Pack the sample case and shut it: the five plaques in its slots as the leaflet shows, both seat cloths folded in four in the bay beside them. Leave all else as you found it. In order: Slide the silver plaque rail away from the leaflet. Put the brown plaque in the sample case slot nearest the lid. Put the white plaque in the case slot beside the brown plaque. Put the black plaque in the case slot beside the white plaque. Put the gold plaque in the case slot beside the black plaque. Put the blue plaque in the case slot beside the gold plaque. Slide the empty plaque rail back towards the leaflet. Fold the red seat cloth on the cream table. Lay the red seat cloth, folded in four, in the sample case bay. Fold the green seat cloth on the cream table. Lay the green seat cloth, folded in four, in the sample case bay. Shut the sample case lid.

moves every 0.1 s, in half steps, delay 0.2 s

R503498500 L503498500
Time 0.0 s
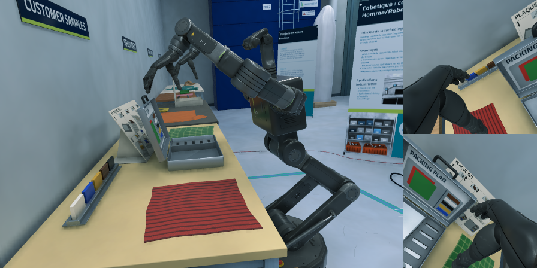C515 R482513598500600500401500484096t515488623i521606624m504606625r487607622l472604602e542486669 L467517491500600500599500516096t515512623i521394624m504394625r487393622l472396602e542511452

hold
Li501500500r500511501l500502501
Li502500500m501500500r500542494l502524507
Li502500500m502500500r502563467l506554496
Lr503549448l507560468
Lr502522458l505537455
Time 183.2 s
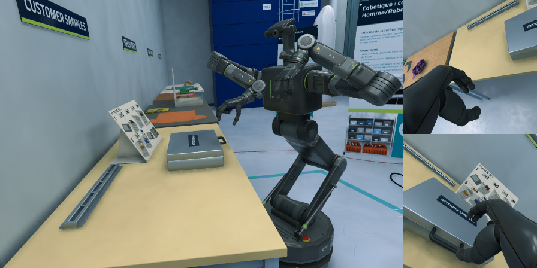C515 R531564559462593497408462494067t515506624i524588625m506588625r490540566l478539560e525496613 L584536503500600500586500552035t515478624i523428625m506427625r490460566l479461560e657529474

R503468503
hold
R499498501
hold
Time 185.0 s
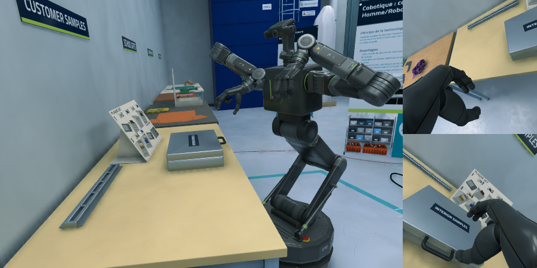C515 R532553559463593498407463494070t515504624i524589625m506589625r490540566l478539560e530484618 L584536503500600500586500552035t515478624i523428625m506427625r490460566l479461560e657529474

done
